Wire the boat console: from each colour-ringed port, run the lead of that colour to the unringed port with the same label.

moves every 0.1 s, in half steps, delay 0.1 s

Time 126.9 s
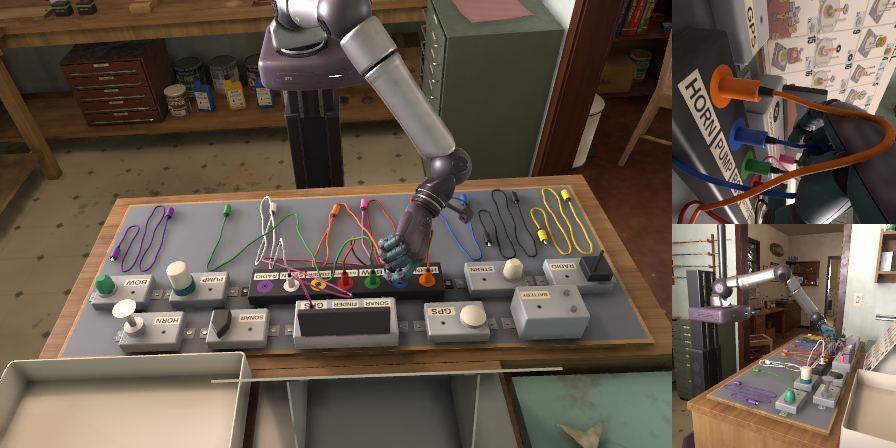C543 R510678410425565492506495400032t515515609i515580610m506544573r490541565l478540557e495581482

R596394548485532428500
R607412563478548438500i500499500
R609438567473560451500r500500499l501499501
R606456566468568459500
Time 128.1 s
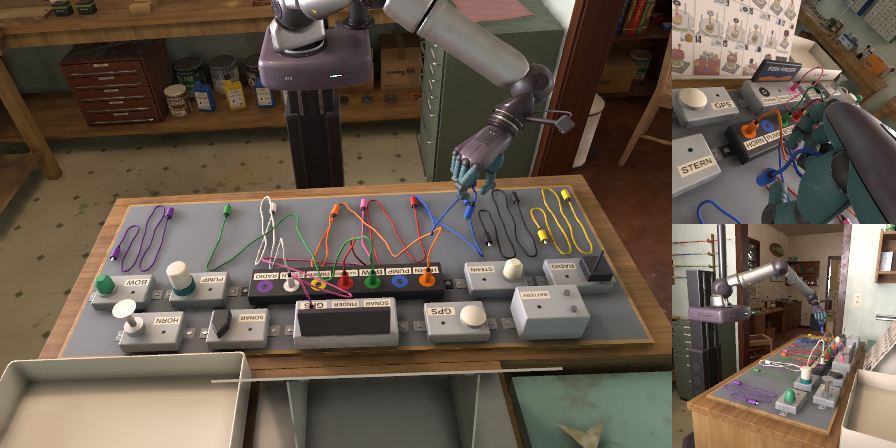C543 R556661435486597478418476447019t517523607i517570608m506544574r490540566l479539560e512575493

R556568544459568459500t500500499i501494498m500500499r500501499l500500499
R551582539459566459500t499496500i500497500m500500501r500501500l500501500
R542602532461560460500t500502500m500500501l500500501
R533616527467552464500t501507498i501494498m500500499r500500499l500500499
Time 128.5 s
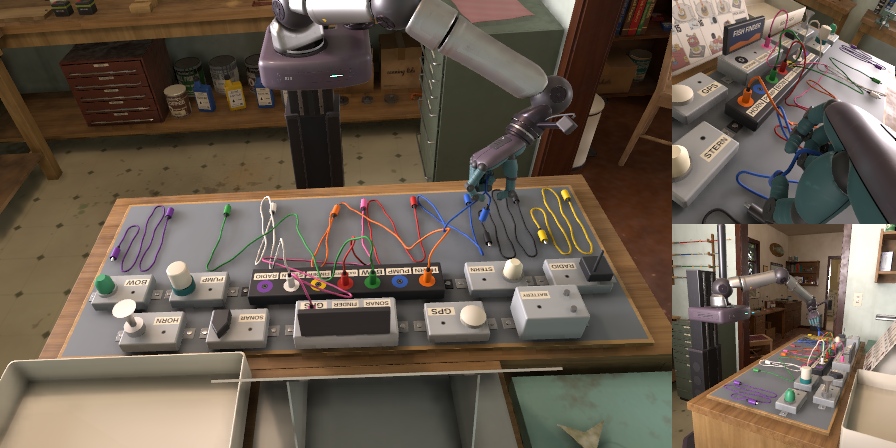C543 R566671441495592461402488486015t517525606i518565607m506544574r490540566l479539559e522588496

R521608519476536473500t501503500i500500501m500499500r500499500l500499500
R510588513t501505498i501494498m500500499r500500499l500500499
R502554506t500498501i499503501m500500501r500500501l500500501
hold
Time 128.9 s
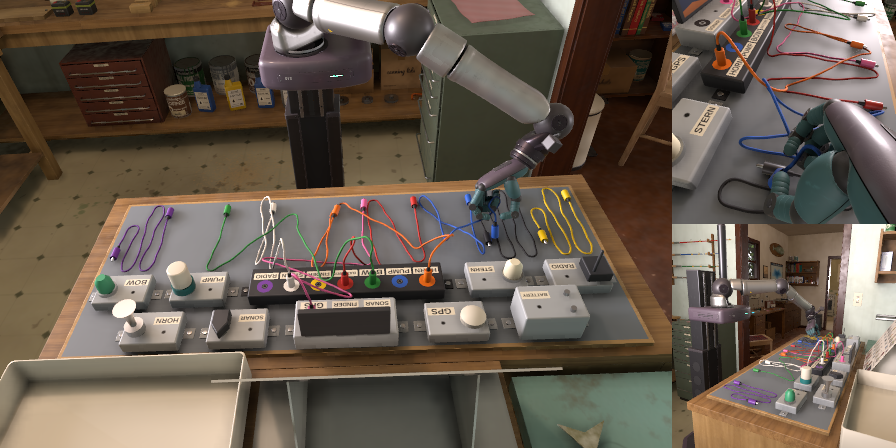C543 R571688444498585448401504510009t518530605i518563607m506543574r490540566l478539559e528602498

hold
R497502503i500502501
Ri500502501
hold
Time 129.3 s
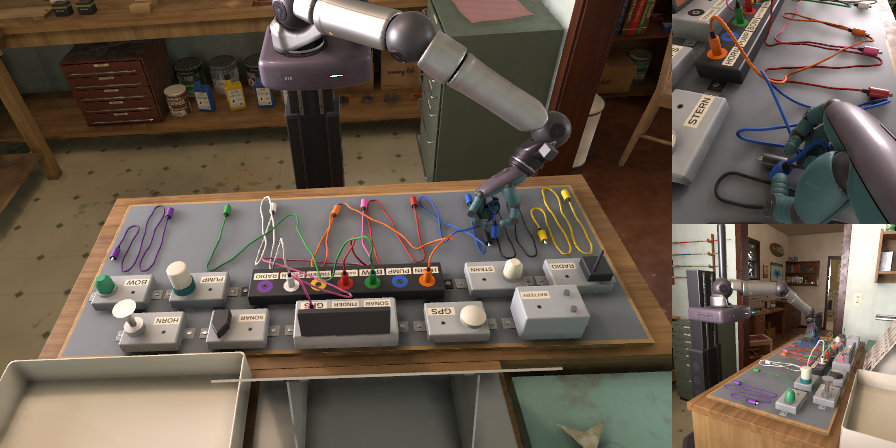C543 R572691444498585447401505511012t517528606i518565607m506544575r490540567l478539560e529605499

R495484504r500500499
R488460507
R476450515
R461460525
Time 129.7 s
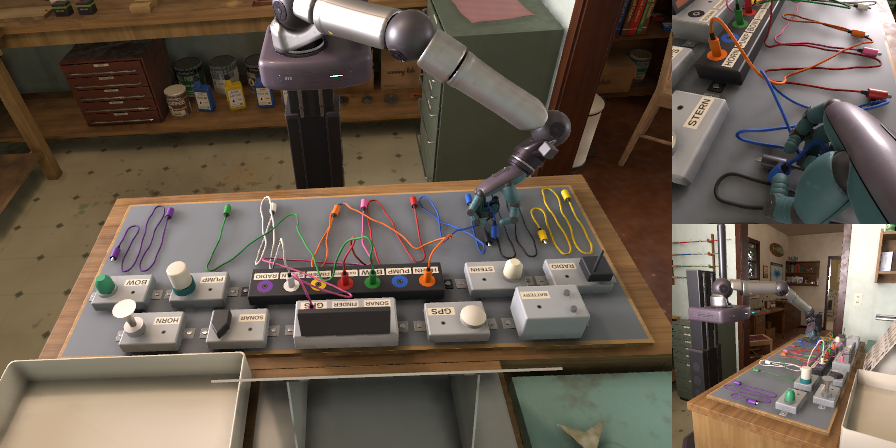C543 R571690444498585447401505511012t517528606i518566608m506544575r490540566l478539560e528603498

R447478533500502500500
R438490539i500499499
R435496541
R435498541
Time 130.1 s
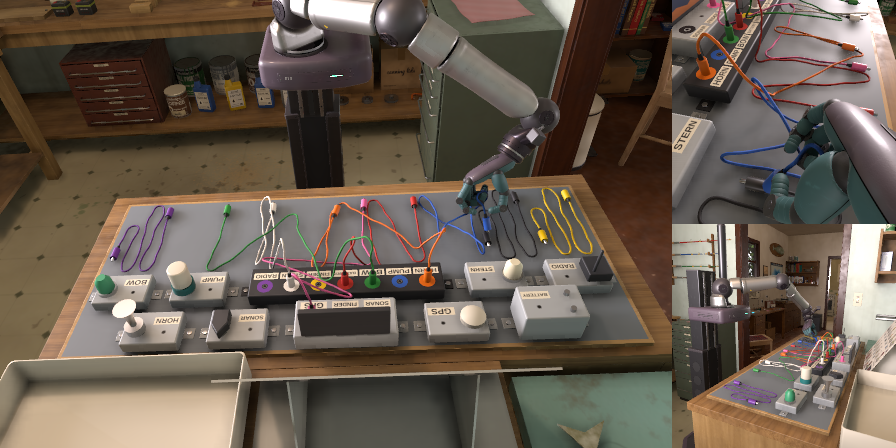C543 R564685448498585447401505511012t517528606i518566608m506544575r490540566l478539560e522593494

R444502541
R459510541
R475520543
R485524546m500500499
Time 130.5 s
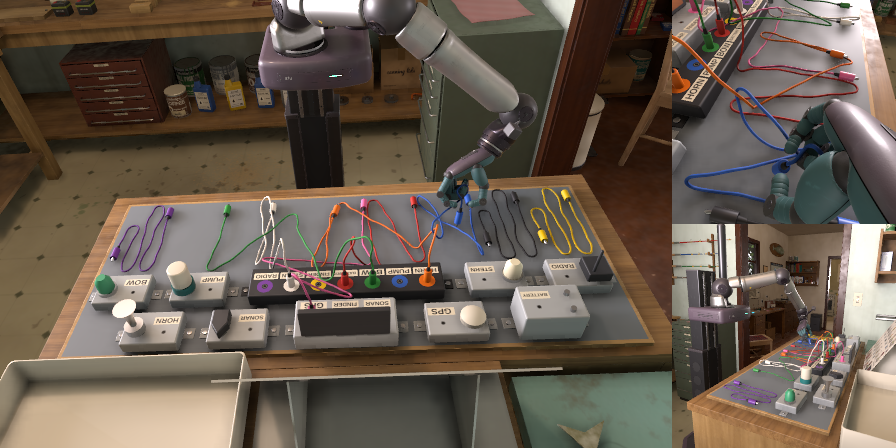C543 R555685455498585447401505511012t517528606i518566607m506544575r490540566l478539560e517586492

R490522539
R494514527
hold
Ri500500501
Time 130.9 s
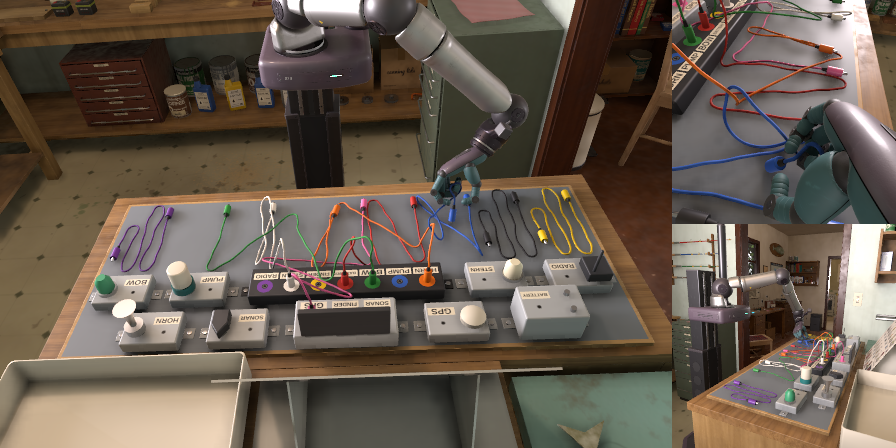C543 R554689461498585447401505511012t517528606i518566607m506544574r490540566l478539560e518587492

hold
hold
Ri499501500m500500501
hold
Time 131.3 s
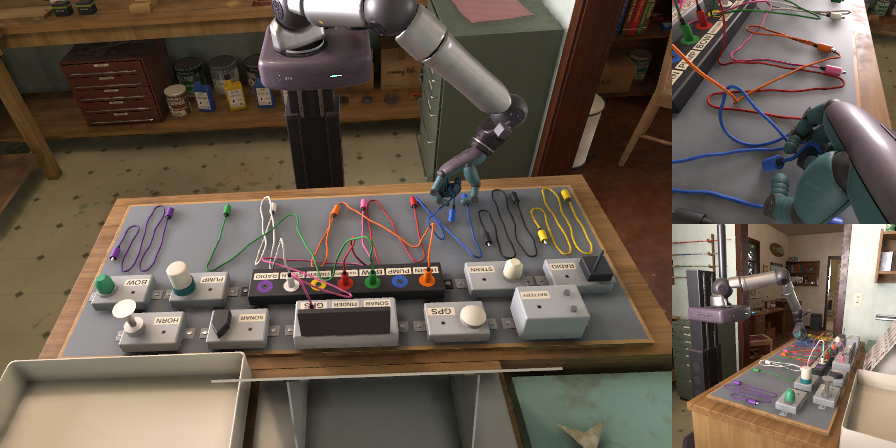C543 R554689461498585447401505511012t517528606i518566608m506544574r490540566l478539560e518587492

hold
hold
hold
Rt500498504i500503505m500500503
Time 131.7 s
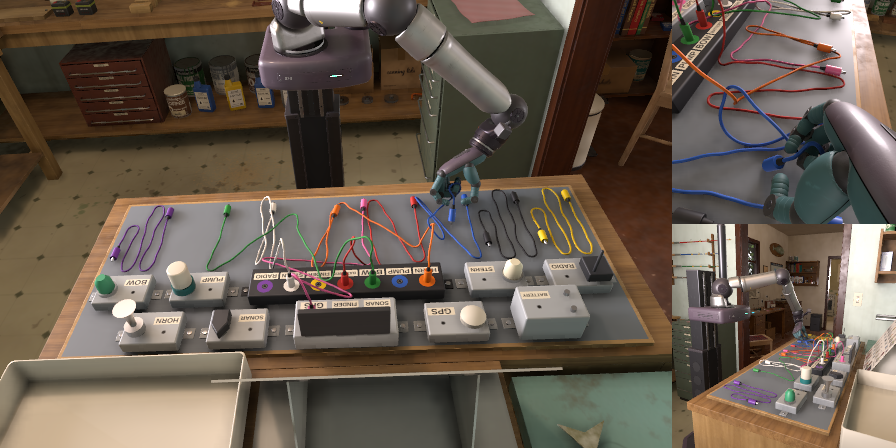C543 R554689461498585447401505511012t517528606i517567608m506544575r490540566l478539560e518587492

Rt500489513i499513514m499500517
Rt501476518i501528517m498519540
Rt500468513i503531511m499550545
Rt499471504i505521503m501560531
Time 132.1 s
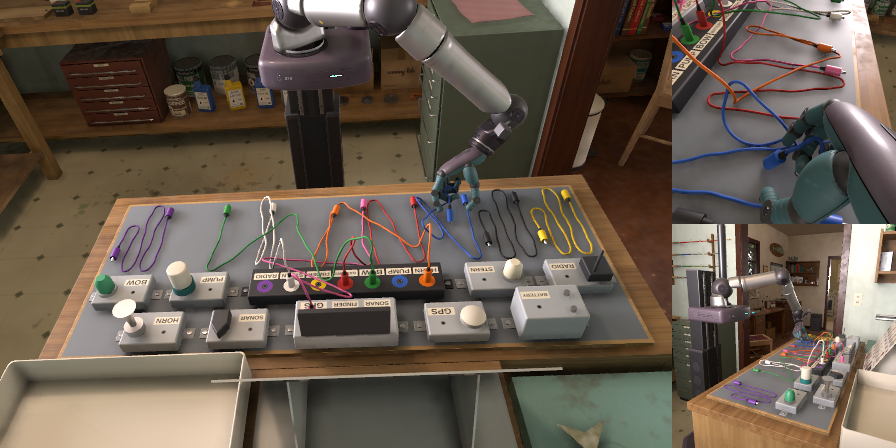C543 R554689461498585447401505511044t518511623i517588625m505551605r490540566l478539560e518587492

Rt497483498i506511498m502537510
Ri505506498m502527499
Ri503504499m501511499
Ri501503499m500505500
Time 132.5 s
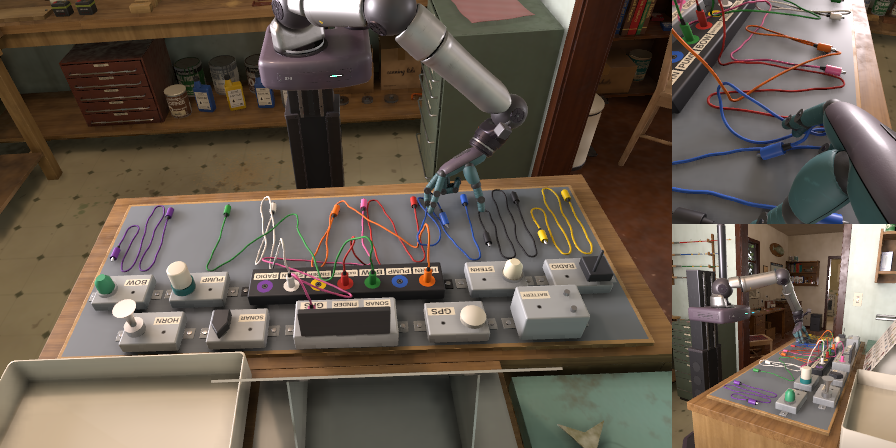C543 R554689461498585447401505511096t515489623i524603625m507606625r490540566l478539560e518587492

Rt500499500
hold
hold
hold
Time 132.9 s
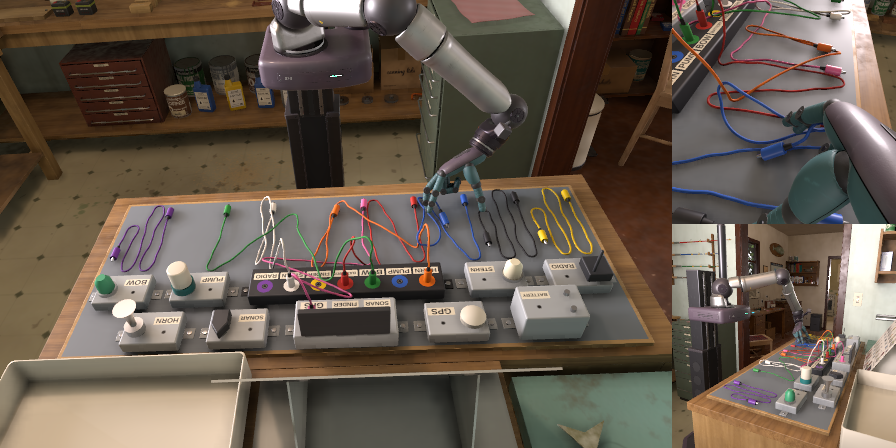C543 R554689461498585447401505512096t515487623i524606624m506607626r490540566l478539560e518587492

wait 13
R497494503t500504502i500498501m500498500
R497476508t500509502i500496501
R497454514t500515503i499493502m500495500r500500499l501500498
R497438519t500504501i500498500m500498500r500500501l501500500
R498434520t500513503i500496501m500492501r500500498l501500498
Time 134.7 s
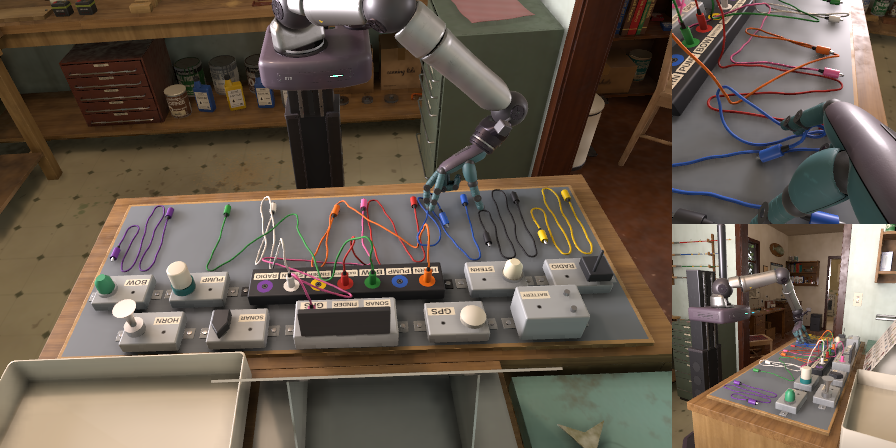C543 R554687462498585447401505512092t515495625i524599626m506604625r490540566l478539559e517585492

R497450514t500494499i500505498m500498500r500500501l500500501
Rt500506501i500502499m500495500r500500499l500500499
Rt500491498i500506498m500502499r500500501l500500501
R499496503t500504501i500503500m500496500r500500499l500500499
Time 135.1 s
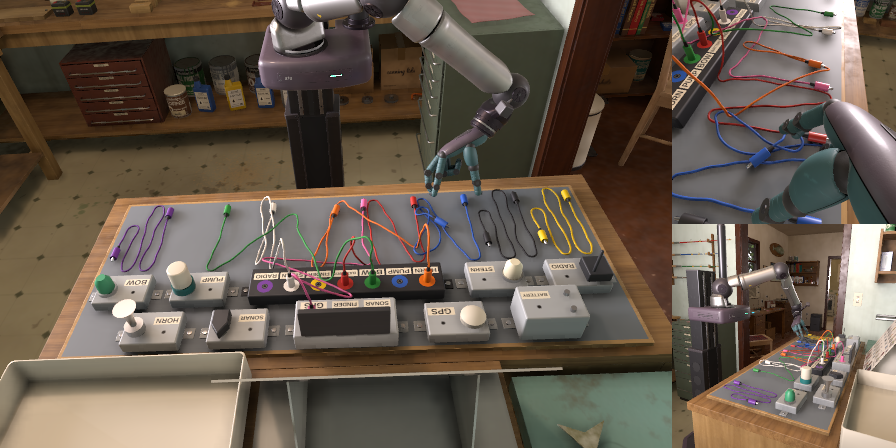C543 R554678464498585447401505512084t515499626i523596627m506599626r490540565l479539559e515579493

Rt500492498i501506498m500503500r500500501l500500501
hold
hold
hold
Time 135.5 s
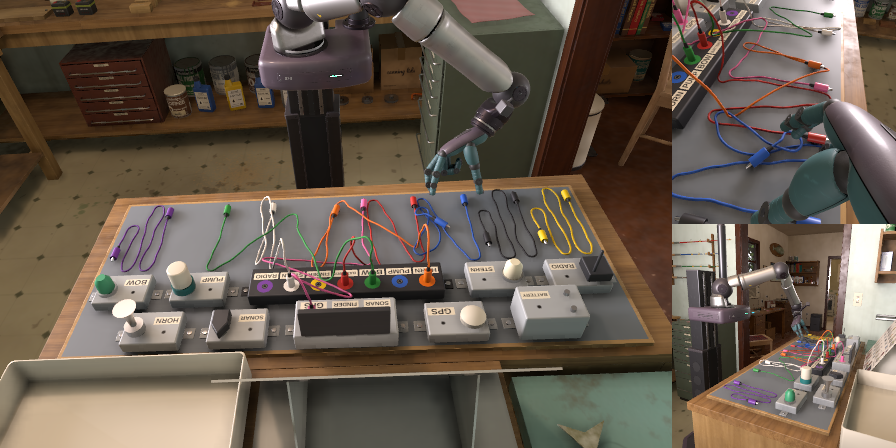C543 R554678464498585447401505512090t515495625i524600626m506600626r490540566l479539559e515579493

Ri498501500m499494499
Rt500498499i496503499m498471493
Rt500497499i493504499m499449472
Rt500496499i493503499m501453457
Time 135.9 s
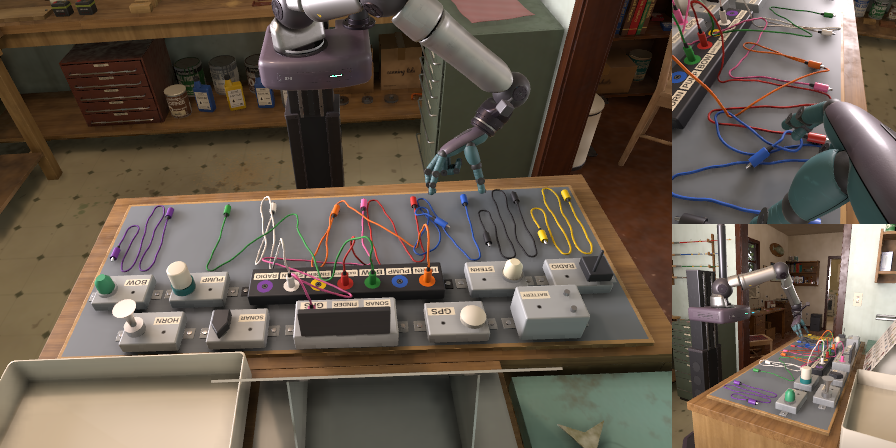C543 R554678464498585447401505512090t515492624i522602625m505591624r490540566l478539560e515579493

Ri495502499m502474462
Rm501492479
Rm500497492
Rm500499495
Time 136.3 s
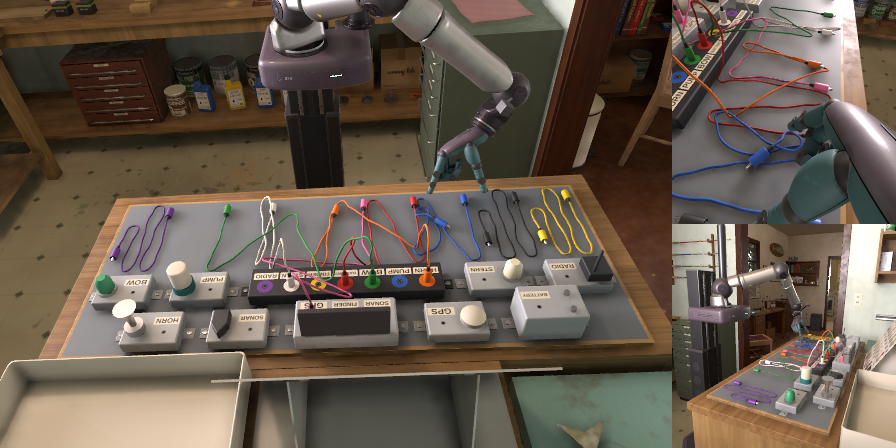C543 R554678464498585447401505512072t515488623i515604624m506544580r490540566l478539560e515579493

Rt500505501i500495501m500500496
Rt500511501i500488501
Rt500514501i500488501
Rt500512498i500492499
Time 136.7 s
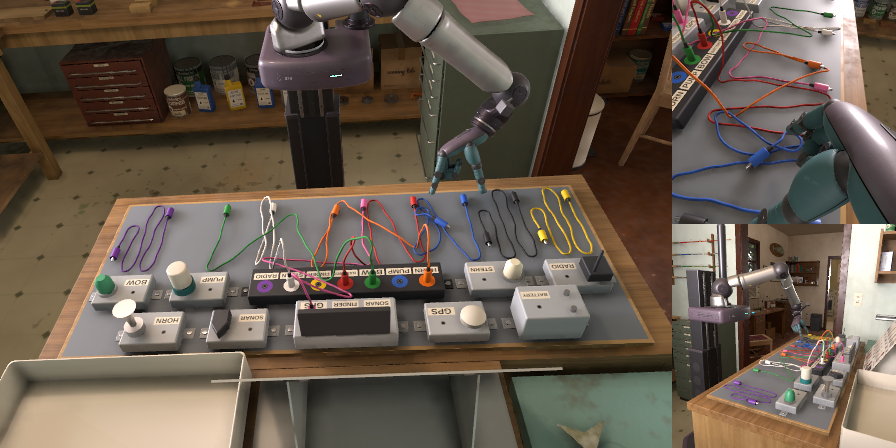C543 R554678464498585447401505512063t515493624i515598626m506543575r490540566l478539560e515579493

Rt500511492i500491489
Rt500513484i500490484
Rt501510485i501490484
Rt501511490i501491491
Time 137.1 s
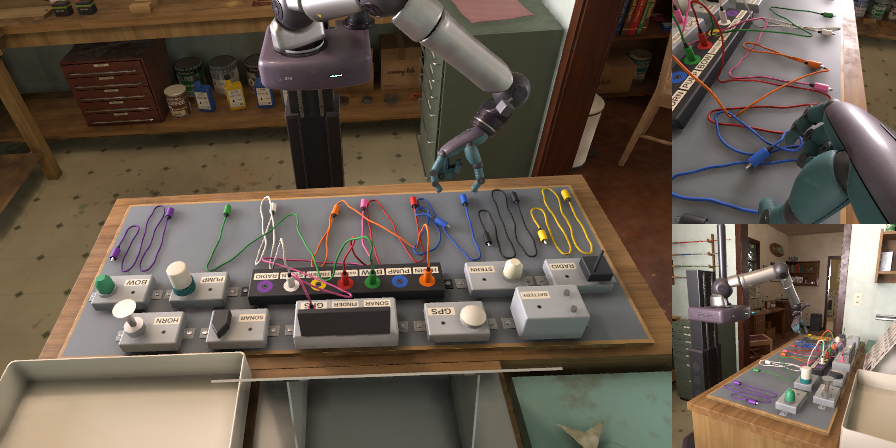C543 R554678464498585447401505512037t515511617i515582616m506543574r490540566l478539560e515579493

Rt502511496i502490497
Ri501493499
Rt501507499i501495500
Rt500502500i500499500
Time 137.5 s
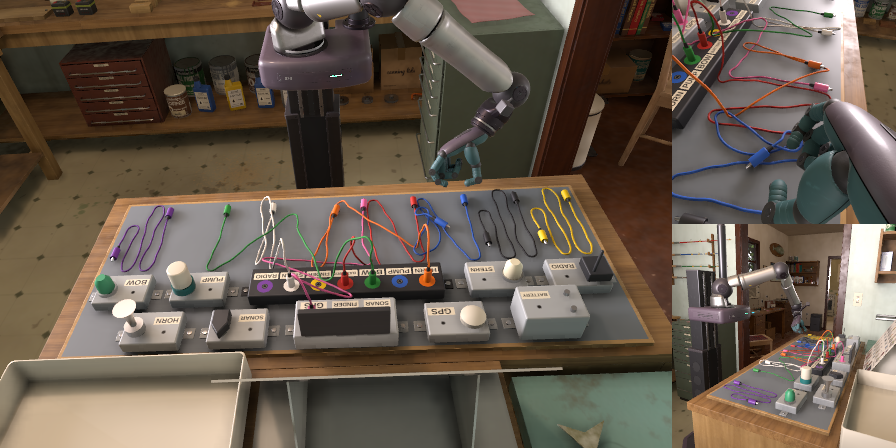C543 R554678464498585447401505512019t517524607i517571608m506543574r490540566l478539560e515579493

Rt499500499i501494498m500500499r500500499l500500499
Rt500499500i500497500m501500500r499500500l501500500
Rt500501500i500499500r499500500
Rt501510497i501491497m500500498r500500498l500500499
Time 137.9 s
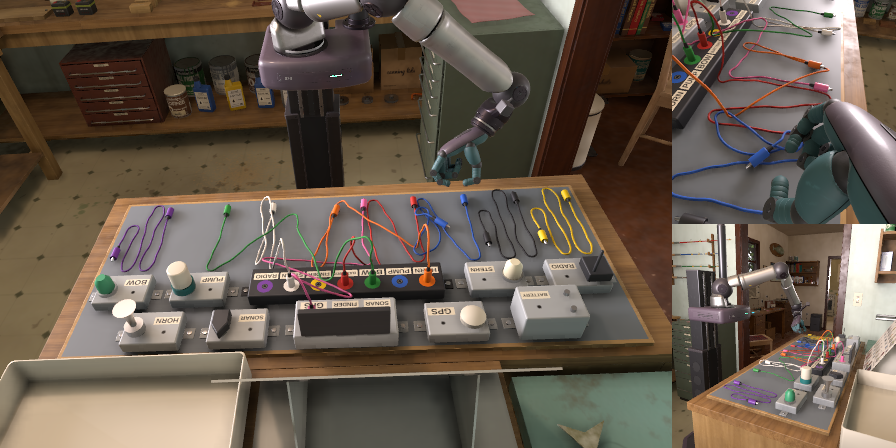C543 R554678464498585447401505512014t517526606i518566607m506543574r490540566l479539559e515579493

R496496502499498498500t500502500i500500501m499500500r501500500l500500501
R488492498495488498500t501505498i501494498m500500499r501500499l500500499e496480506
R479486492493476499500t500496502i499504502m500500502r500500501l500500501
R469484487489456500500t500497501
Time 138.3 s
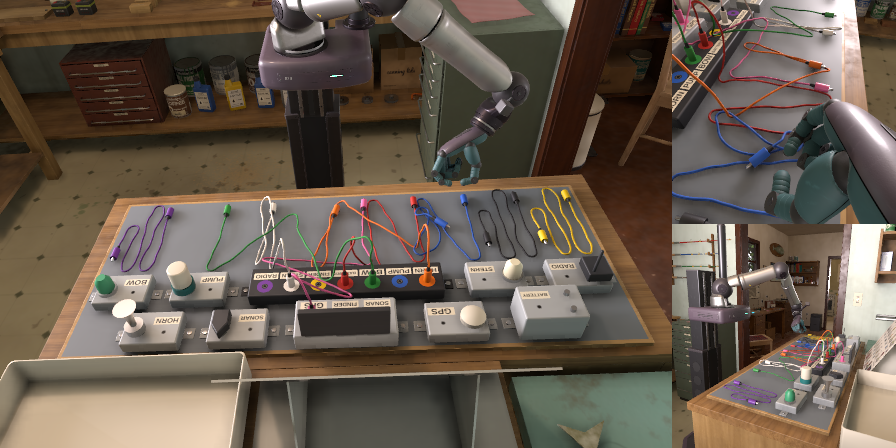C543 R553678464499585447401505510007t518531605i518563607m506543573r490540565l479539559e515578493

R462484483491442499500
R459490485494430501500i500502500
R461498486499424503500i500501500
R467510488502420504500
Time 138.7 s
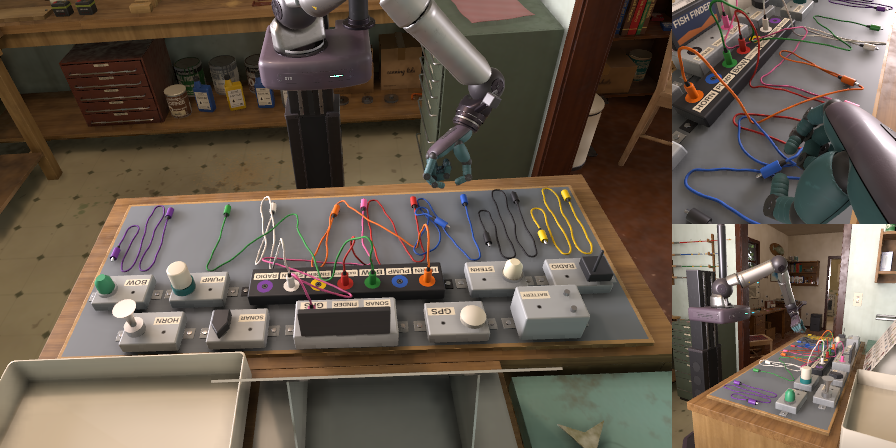C543 R549676461514582444402505482012t517528606i517565608m506543575r490540566l478539560e510569494

R474524489506420504500
R479544492508424503500
R482562494508432503500
R487570499505452502500
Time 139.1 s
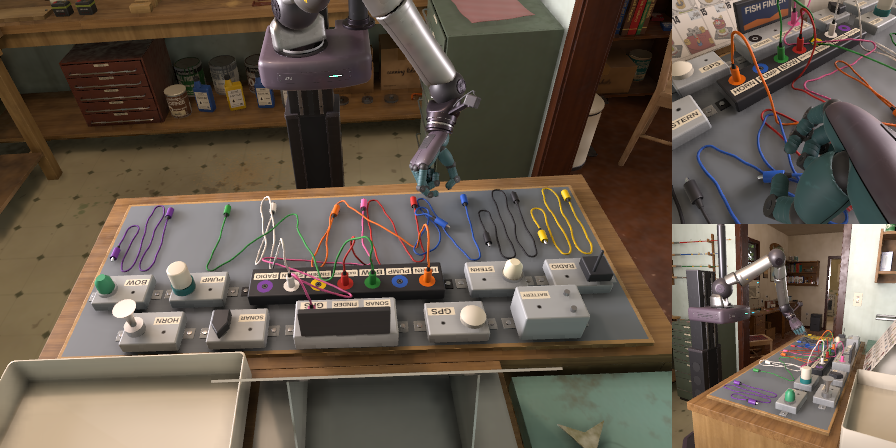C543 R546679459535583457418504443012t517528606i518566608m506543575r490540566l478539560e502563493

R493564503504472500500
R495542504
R497522503
R496508502500498500500
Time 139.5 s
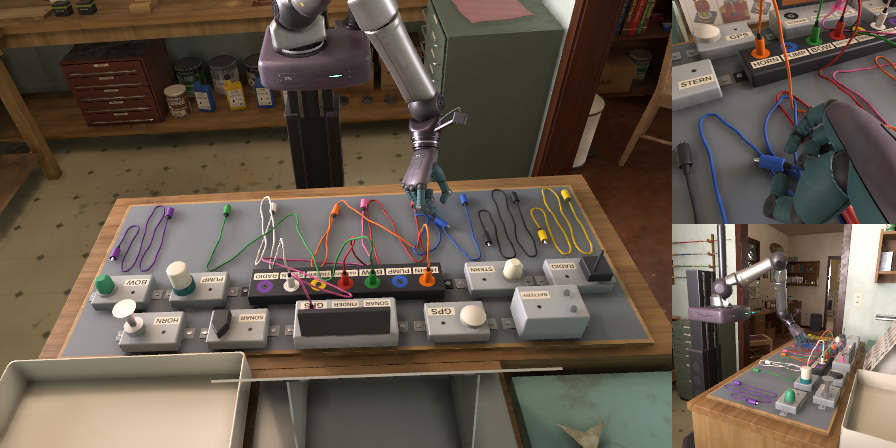C543 R545689459542585468432506427012t517528606i518566608m506543575r490540566l478539560e500568490

hold
R498498501
hold
hold
hold
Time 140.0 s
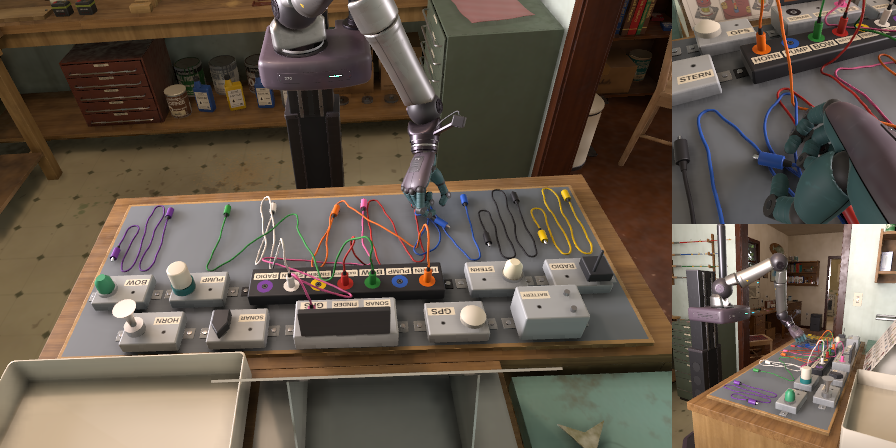C543 R544690459542585468433506426012t517528606i518566608m506543575r490540566l478539560e501568489

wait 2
R500504489499496509500
R501512478498492516500
R501522476498490520500
R499528483498492516500
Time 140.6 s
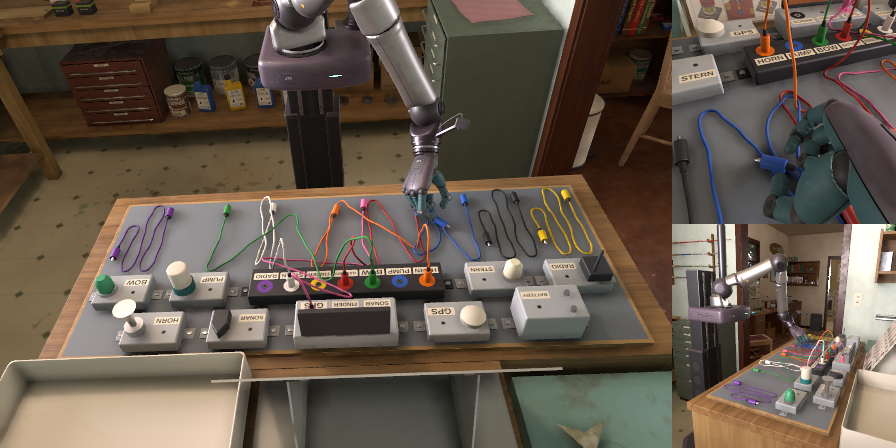C543 R545692457539587469435502424012t517528606i518566608m506543575r490540566l478539560e501569489

R499532492
R499530498
hold
R496510502
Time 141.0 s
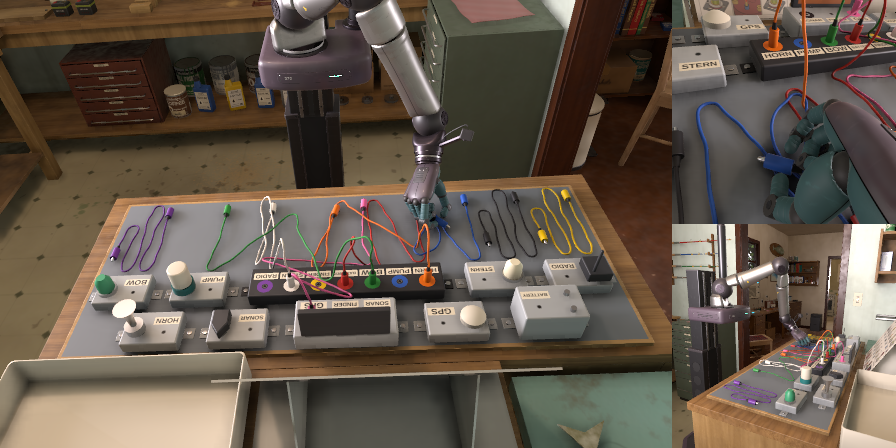C543 R545697455535589470437498423012t517528606i518566608m506543575r490540566l478539560e504573489

hold
Rt500505500i500495500
hold
Ri501495500
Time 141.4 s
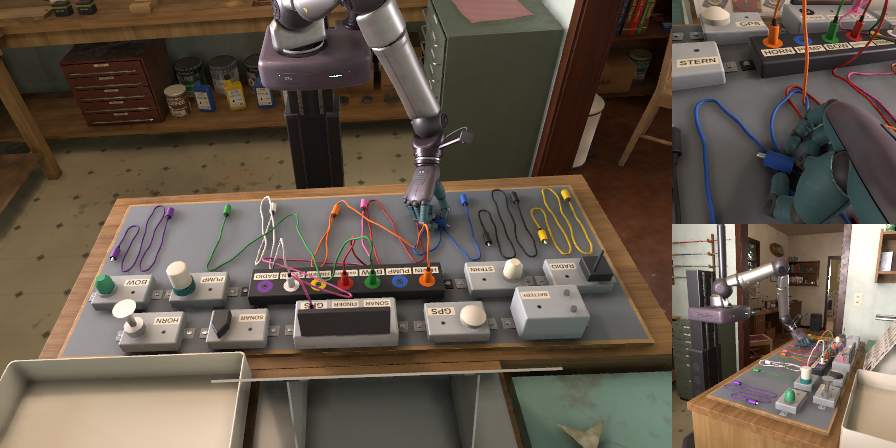C543 R544698455535589469437498423009t517530606i518564608m506543575r490540566l478539560e505574488

Rt500502500i501495500
Ri501495500
Rt500499500i500499500
Rt501504498i501495497m500500498r500500499l501500499
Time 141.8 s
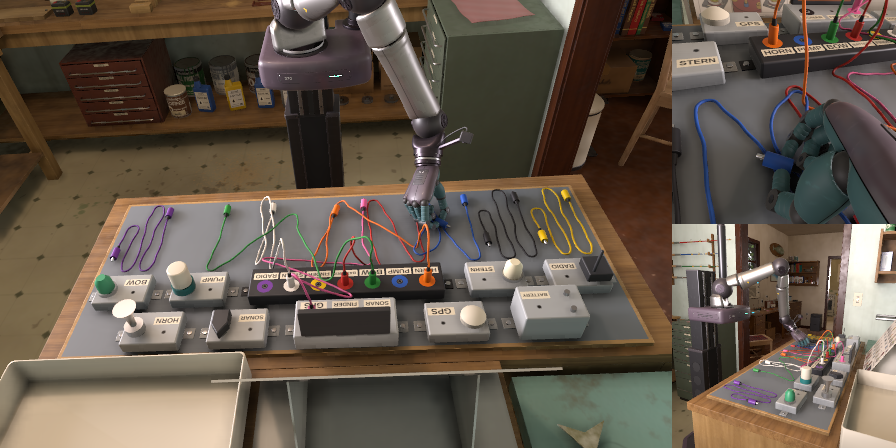C543 R544698455535589469437498423004t517532607i519559608m506543575r490540566l478539560e505574488

Rt501510495i502490494m500500497r500500497l501500497
Rt501514493i502486492m500500497
Ri502487493m500500497r500500497l501500497
Rm500500497r500500497l501501497
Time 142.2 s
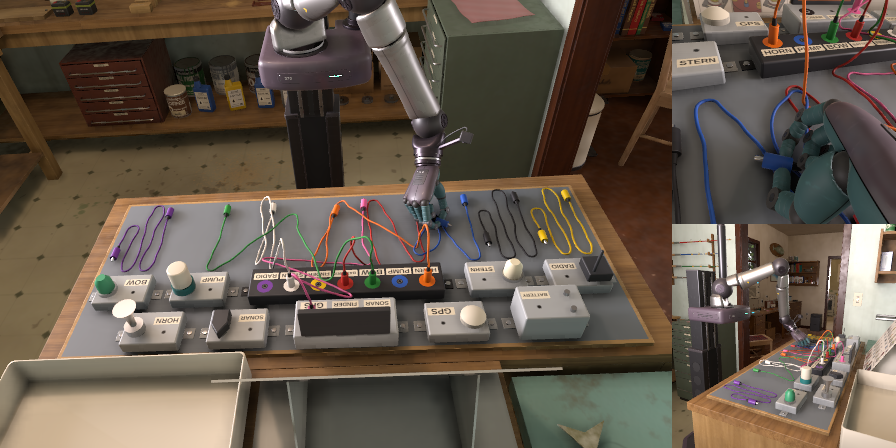C543 R544698455535589469437498423002t517533606i524558608m506543572r490540563l479539557e505574488

Rm500500497
Rt503513493m500500497r500500497l500500498
Rm500500497r500501497l500500498
hold
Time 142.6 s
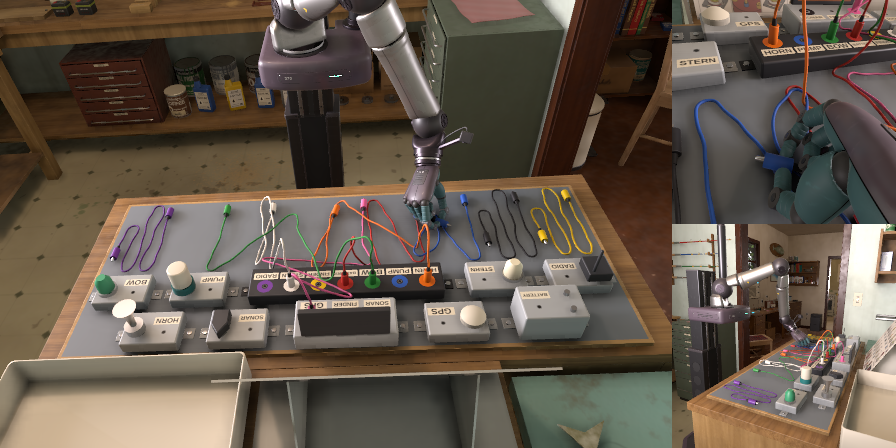C543 R544698455535589469437498423002t517534606i520558608m506543568r490540560l479540554e505574488

Rm500500497r500501498l500501498
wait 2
Rm500501498r499501499l500501499
hold
R498500501
Rm500501499r500501499
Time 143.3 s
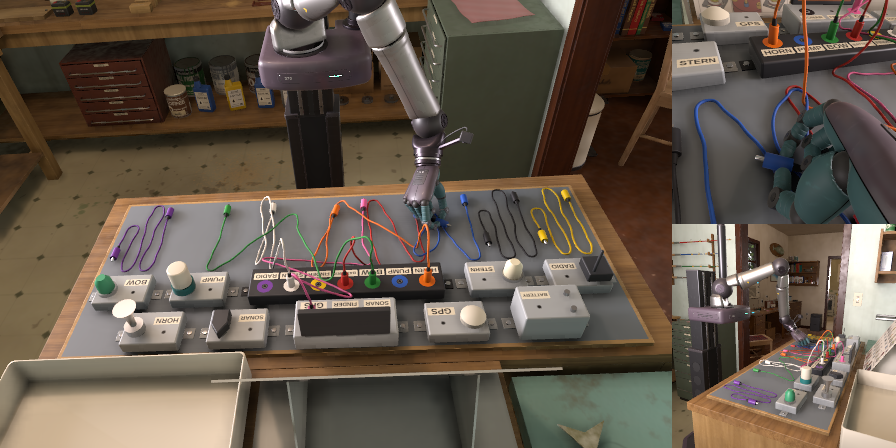C543 R544698455535589469437498423002t517534606i520558608m506544563r490542557l478541552e505574488

hold
hold
hold
hold
R478482500
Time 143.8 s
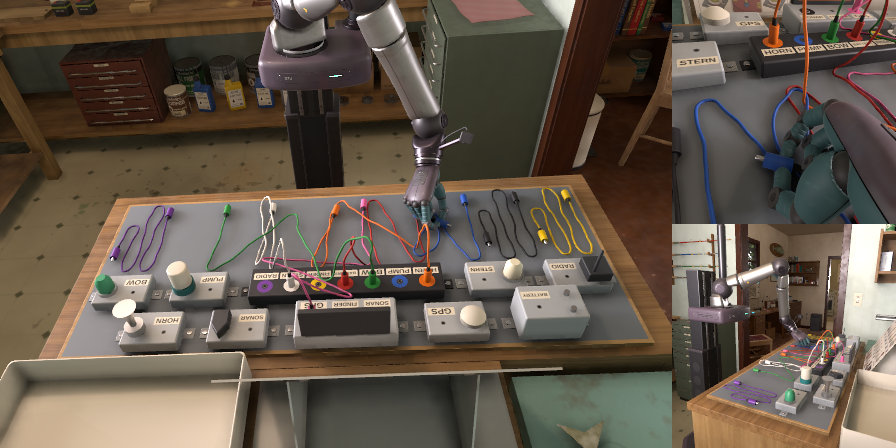C543 R544698455535589469437498423003t517534606i520558608m506545562r490542556l478541551e505575488

R455464497
R424436491500500504500
R405418482500498511500
R397402468499494529500
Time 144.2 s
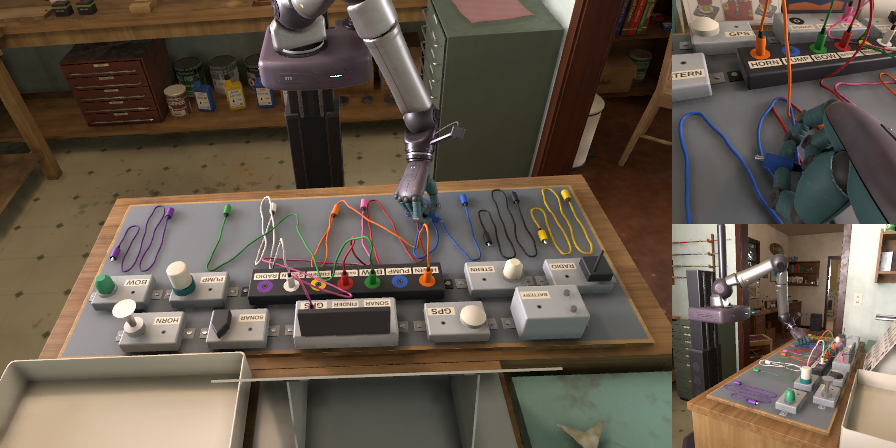C543 R537692454534589469437498423003t517534606i520558608m506545562r490542556l478541551e501570489

R402398455500490546500
R420404440502488562500
R438416431506488571500e495452535
R458430422513490577500e510482518
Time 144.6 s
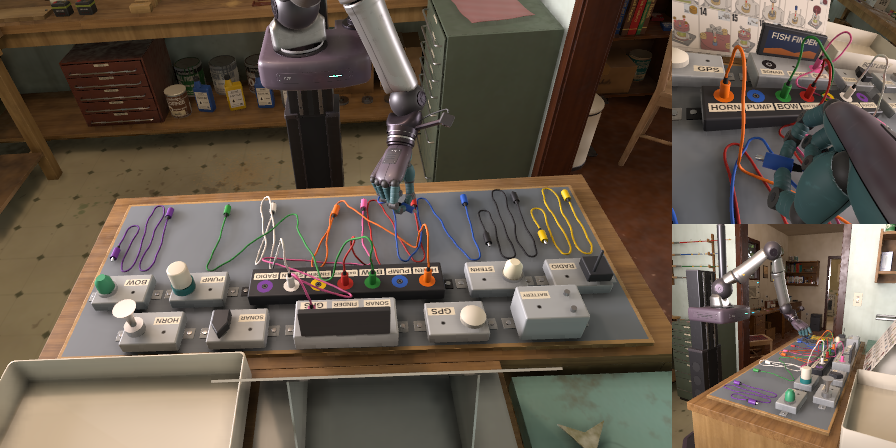C543 R522677447513595471443483419003t517534606i520558608m506545562r490542556l478541551e493555495

R473440416518490579500
R484450411523492579500
R491460408529492579500
R500472407535492578500
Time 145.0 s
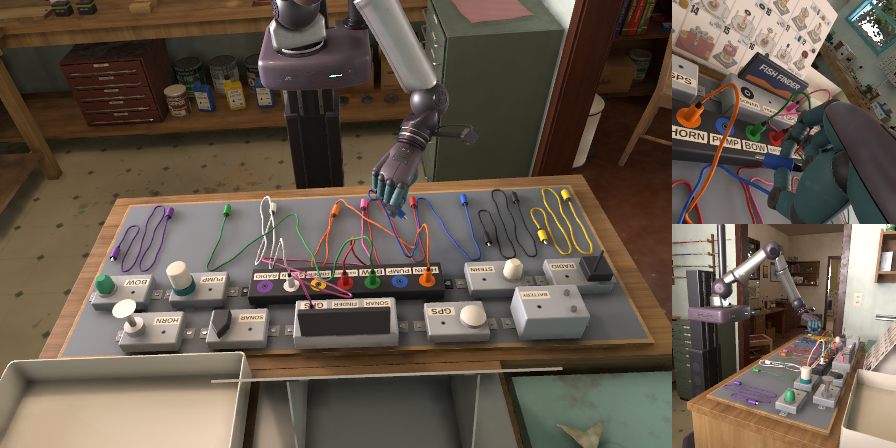C543 R516667433473594480458470414003t517534606i520558608m506545562r490542556l478541551e495553497

R503484405541492576500
R507502408548492573500
R507522414552492567500
R504554429553490558500
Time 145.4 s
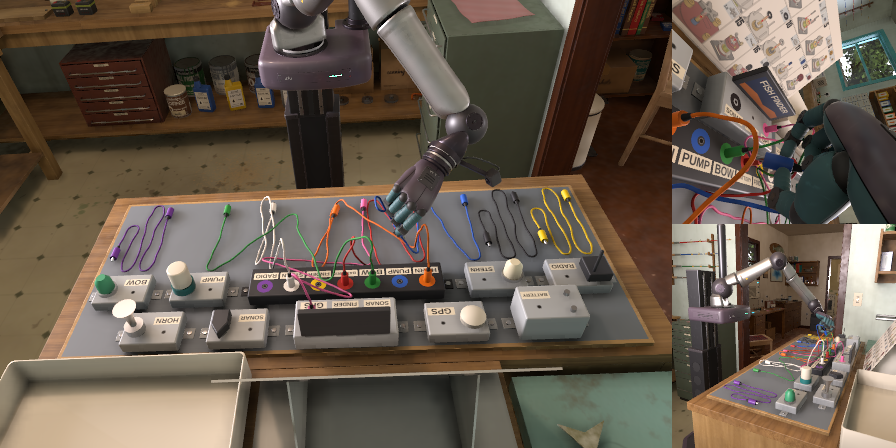C543 R515665418437578499473477407003t517534606i520558608m506545562r490542556l478541551e502567491

R498582444548490547500
R493590468533492532500
R491580484518494516500
R492552497
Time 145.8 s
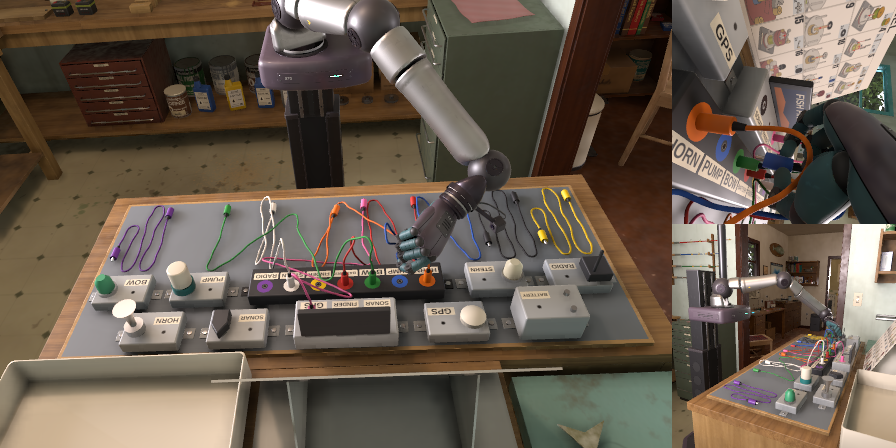C543 R515676410420559513480495402003t517534606i520558608m506545562r490542556l478541551e509592485

hold
R496508502
hold
hold
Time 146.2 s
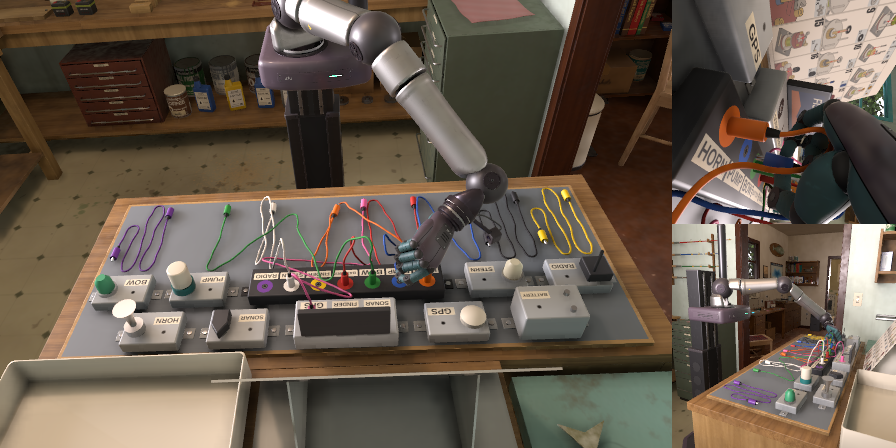C543 R515681410419557513482496402003t517534606i520558608m506545562r490542556l478541551e510599485

hold
hold
hold
hold
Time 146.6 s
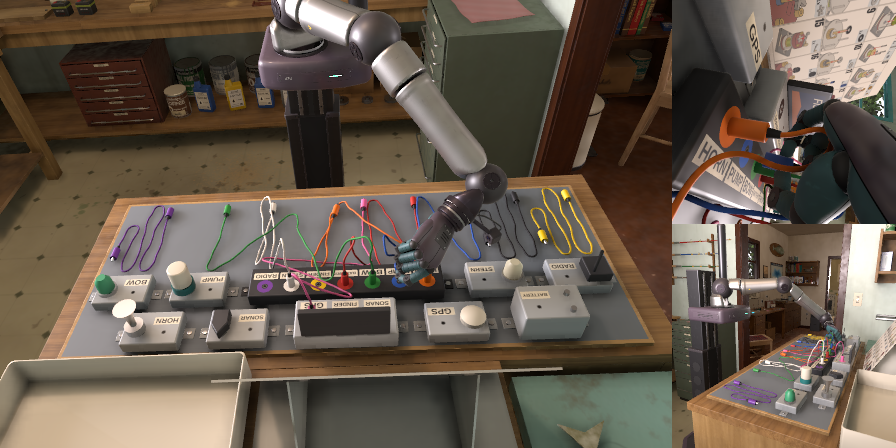C543 R514681410419558513482496402003t517534606i520558608m506545562r490542556l478541551e510599485

R496502500498500501500t502515492i502484491r500501500
R494506496496500502500t502518490i502482489
R492508497t503518489i503482488
R496508500496500502500t503519489i504482488
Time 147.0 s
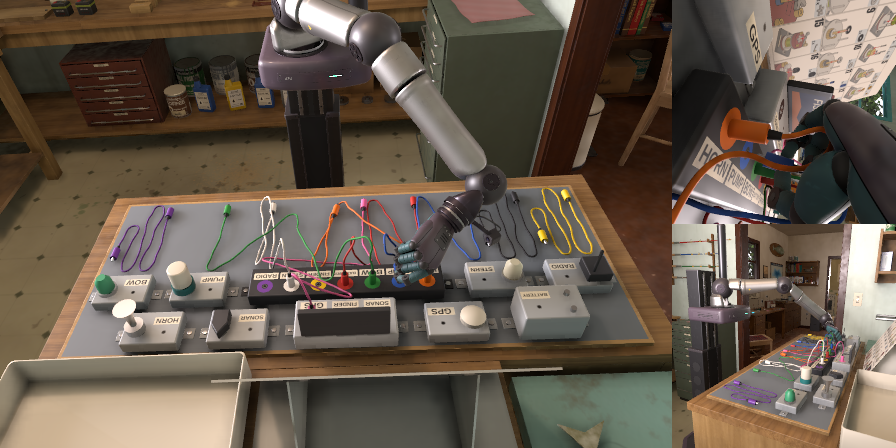C543 R514682409419558512482495402002t517534606i518557608m506545562r490543556l478541551e510599485

R496508502
R497508503
R497510503
R497510503
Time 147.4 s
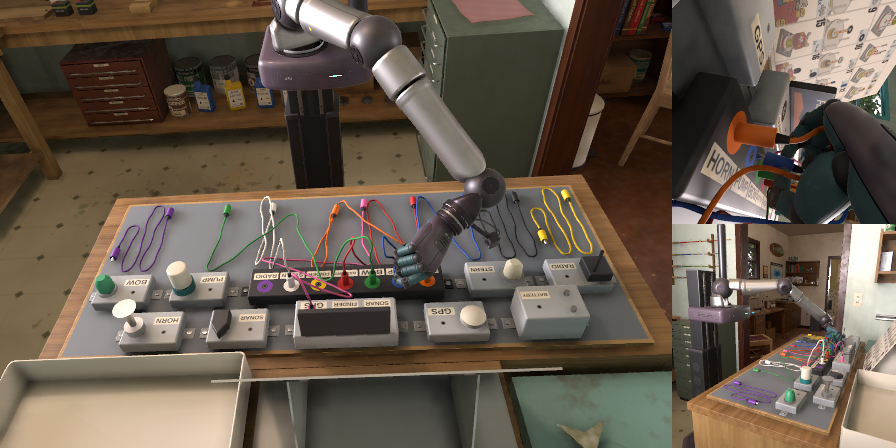C543 R514683409419558512482494402002t517534606i518558608m506545562r490543556l478541551e510601485

R499508503
R501506502
R505506502
R508506503
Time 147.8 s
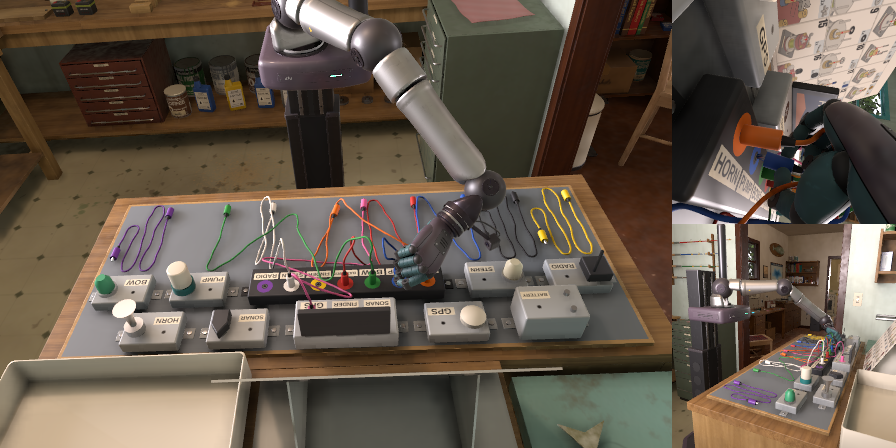C543 R514684409419557512482494402002t517534606i518558608m506545562r490543556l478541551e511602485

R508506503
R508504503
hold
hold
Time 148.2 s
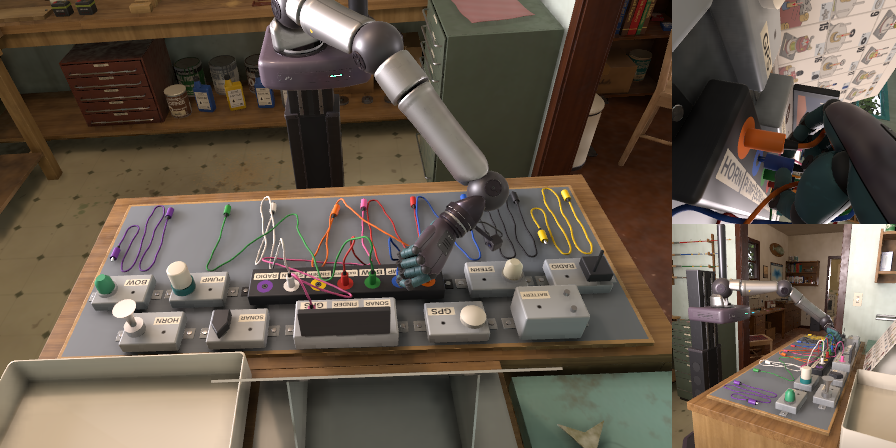C543 R516685409419557512482494402002t516534606i518558609m506545562r490543556l478541551e512604485

hold
hold
R498504505t504523486i505478484
R496506506t504524485i505477483
R494508507
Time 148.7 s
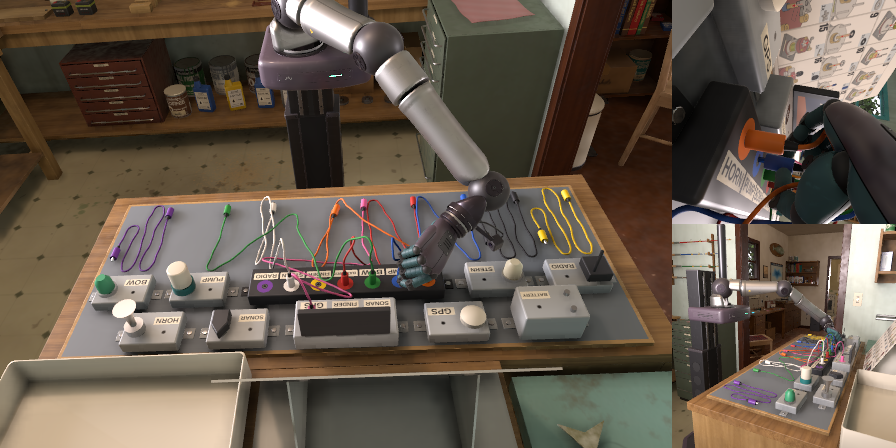C543 R516685409419557512482494402002t516534606i518558609m506545562r490543556l478541551e512604486

R496512506t505524484i506476482
R496514506
R498518505
R498520505
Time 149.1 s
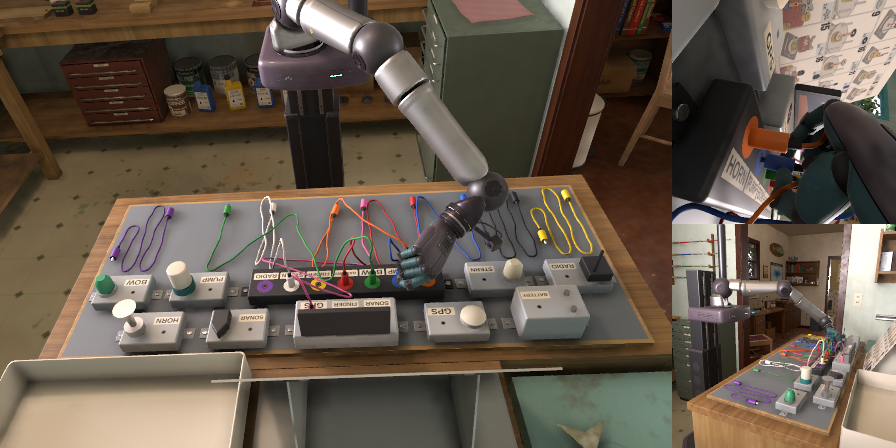C543 R515685409419557511482494402002t516535606i518558609m506545562r490543556l478541551e512604486

R499522507
R499524507
R501526508
R501524506
